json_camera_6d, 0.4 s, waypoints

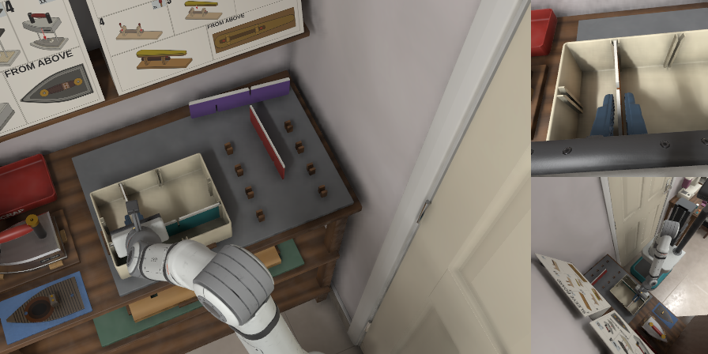R -295 94 1568, -30 -31 90, 92 -35 18, 13. Base. Camera 1505, 0 -46 -89
{"arm": {"position": [-0.295, 0.094, 1.568], "rotation": [-0.256, -0.883, -0.394, 0.919, -0.349, 0.185], "gripper": 0.013}, "base": [0.000, 0.000, 0.000]}

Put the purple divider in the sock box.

{"arm": {"position": [-0.295, 0.086, 1.557], "rotation": [-0.260, -0.882, -0.394, 0.913, -0.357, 0.197], "gripper": 0.014}, "base": [0.000, 0.000, 0.000]}
